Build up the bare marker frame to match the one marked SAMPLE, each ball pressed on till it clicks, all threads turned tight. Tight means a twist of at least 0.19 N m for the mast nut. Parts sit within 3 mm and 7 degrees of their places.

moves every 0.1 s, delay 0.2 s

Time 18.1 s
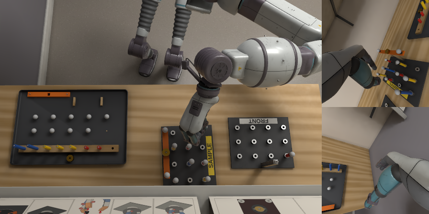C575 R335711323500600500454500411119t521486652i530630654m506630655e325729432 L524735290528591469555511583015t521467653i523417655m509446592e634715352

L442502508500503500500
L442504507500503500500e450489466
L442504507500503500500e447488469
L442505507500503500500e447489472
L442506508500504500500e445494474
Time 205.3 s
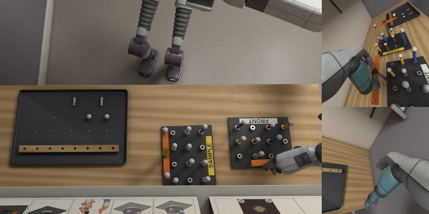C575 R335711323500600500454500411119t521486652i530630654m506630655e325728433 L594750269500600499594500534009t524464633i526423635m509446584e652722380

L501502499501472499500t500504500i500496500
L501502501501456499500t499504500i499496500
L501500502500452499500t500504500
L502500502500453500500t500501500i499498500m500500504
L502500501499455500500t501499500i500498500m500500506
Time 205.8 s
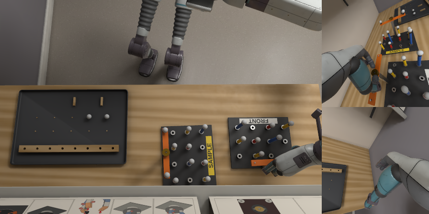C575 R335711323500600500454500411119t521486652i530630654m506630655e325729433 L594751268500600501579499561016t523468633i526418635m509446585e653723382

L502501501499455499500m500500506
L501500501499455499500m500499504
L501500501500454499500
L501500501500453499500t500500501
L500499501500451498500t500499501i500501500m500500501
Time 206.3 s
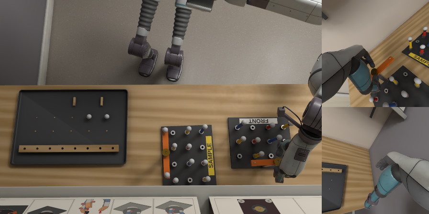C575 R335711323500600500454500411119t521486652i530630654m506630655e325729433 L595751269499600501512499599017t524468633i526416635m509446592e657725390

Re499500500 L500500502500448497500t500496500i500505500e486488468
L500499501500445497500t500495500
L501497501499453497500i501505500
L500498500499472497500i500501500
L501500501500490498500i500499500
